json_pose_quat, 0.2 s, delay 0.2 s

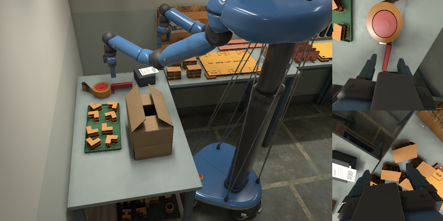R 672 -66 177, 0 0 -100, 18 -98 0, 94. L 669 367 133, 0 0 -100, 85 -53 0, 57. Base. Camera -502 1139 1048, 51 -55 -66, -71 -70 3
{"right": {"position": [0.672, -0.066, 0.177], "rotation": [0.001, 0.996, 0.092, -0.001], "gripper": 0.094}, "left": {"position": [0.669, 0.367, 0.133], "rotation": [0.000, 0.874, 0.486, 0.000], "gripper": 0.057}, "base": [0.000, 0.000, 0.000]}

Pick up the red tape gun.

{"right": {"position": [0.672, -0.067, 0.142]}, "left": {"position": [0.668, 0.367, 0.098]}}
